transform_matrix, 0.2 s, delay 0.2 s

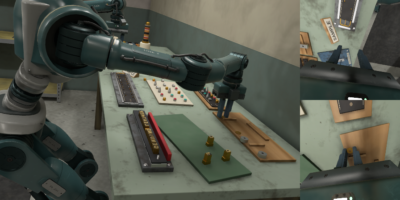R 612 -180 821, 0 -1 -100, 99 -17 0, 18. L 329 398 936, -1 0 -100, -98 17 1, 50. Base. Camera -49 -905 1201, 40 84 -36, 92 -37 14
right matrix: 0.169 0.986 -0.001 0.612 0.986 -0.169 -0.005 -0.180 -0.006 0.000 -1.000 0.821; gripper: 0.018
left matrix: -0.175 -0.985 -0.005 0.329 -0.985 0.175 0.000 0.398 0.001 0.005 -1.000 0.936; gripper: 0.050
base: 0.000 0.000 0.000

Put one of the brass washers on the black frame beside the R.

right matrix: 0.169 0.986 0.000 0.590 0.986 -0.169 -0.006 -0.178 -0.006 0.001 -1.000 0.856; gripper: 0.011
